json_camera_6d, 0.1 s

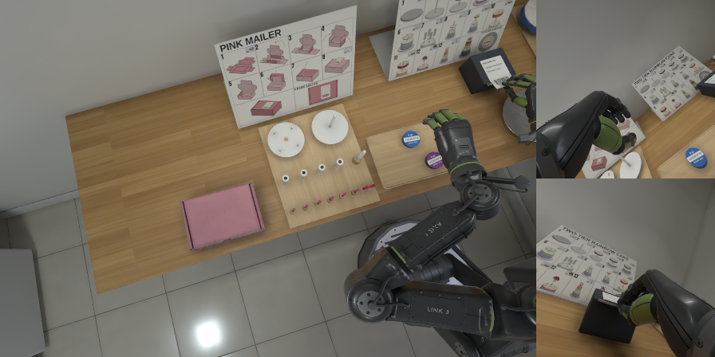R 780 -307 1055, -37 -61 70, -1 -75 -66, 0, tips 15 40 123, 21 49 125, 4 54 125, -13 56 122, -28 50 110. L 421 -118 792, -2 -31 95, 8 95 31, 29, tips 15 -25 124, 21 -69 125, 4 -69 125, -12 -70 122, -28 -72 109. Base. Camera 1050, 0 -22 -97
{"right": {"position": [0.780, -0.307, 1.055], "rotation": [-0.928, 0.254, -0.274, -0.012, -0.754, -0.657], "gripper": 0.000, "thumb": [0.015, 0.040, 0.123], "index": [0.021, 0.049, 0.125], "middle": [0.004, 0.054, 0.125], "ring": [-0.013, 0.056, 0.122], "little": [-0.028, 0.050, 0.110]}, "left": {"position": [0.421, -0.118, 0.792], "rotation": [0.997, -0.082, -0.002, 0.079, 0.947, 0.312], "gripper": 0.029, "thumb": [0.015, -0.025, 0.124], "index": [0.021, -0.069, 0.125], "middle": [0.004, -0.069, 0.125], "ring": [-0.012, -0.070, 0.122], "little": [-0.028, -0.072, 0.109]}, "base": [0.000, 0.000, 0.000]}

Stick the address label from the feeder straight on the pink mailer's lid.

{"right": {"position": [0.781, -0.306, 1.059], "rotation": [-0.928, 0.250, -0.278, -0.012, -0.762, -0.648], "gripper": 0.000, "thumb": [0.020, 0.072, 0.105], "index": [0.019, 0.029, 0.115], "middle": [0.005, 0.042, 0.119], "ring": [-0.012, 0.049, 0.119], "little": [-0.027, 0.049, 0.110]}, "left": {"position": [0.421, -0.118, 0.792], "rotation": [0.997, -0.082, -0.002, 0.079, 0.947, 0.312], "gripper": 0.029, "thumb": [0.015, -0.025, 0.124], "index": [0.021, -0.069, 0.125], "middle": [0.004, -0.069, 0.125], "ring": [-0.012, -0.070, 0.122], "little": [-0.028, -0.072, 0.109]}, "base": [0.000, 0.000, 0.000]}
